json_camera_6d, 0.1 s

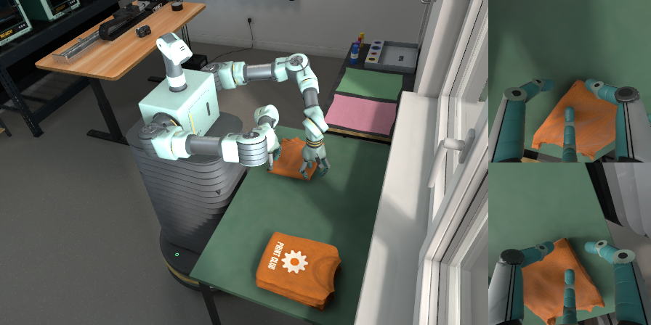R 105 -2 1528, 9 72 69, -13 -67 73, 55, tips 0 -36 147, 31 17 147, -31 18 147. L 276 36 1465, 8 72 69, -79 47 -39, 55, tips 0 35 147, 31 -18 147, -31 -18 147. Base. Camera 1094, -9 -73 -68
{"right": {"position": [0.105, -0.002, 1.528], "rotation": [-0.988, 0.149, -0.034, -0.126, -0.674, 0.728], "gripper": 0.055, "thumb": [0.000, -0.036, 0.147], "index": [0.031, 0.017, 0.147], "middle": [-0.031, 0.018, 0.147]}, "left": {"position": [0.276, 0.036, 1.465], "rotation": [0.603, 0.513, -0.611, -0.794, 0.465, -0.392], "gripper": 0.055, "thumb": [0.000, 0.035, 0.147], "index": [0.031, -0.018, 0.147], "middle": [-0.031, -0.018, 0.147]}, "base": [0.000, 0.000, 0.000]}

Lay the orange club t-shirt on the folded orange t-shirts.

{"right": {"position": [0.104, 0.002, 1.530], "rotation": [-0.988, 0.148, -0.035, -0.127, -0.673, 0.729], "gripper": 0.055, "thumb": [0.000, -0.035, 0.147], "index": [0.031, 0.018, 0.147], "middle": [-0.031, 0.018, 0.147]}, "left": {"position": [0.275, 0.041, 1.467], "rotation": [0.603, 0.509, -0.615, -0.793, 0.466, -0.392], "gripper": 0.055, "thumb": [0.000, 0.035, 0.147], "index": [0.031, -0.018, 0.147], "middle": [-0.031, -0.018, 0.147]}, "base": [0.000, 0.000, 0.000]}
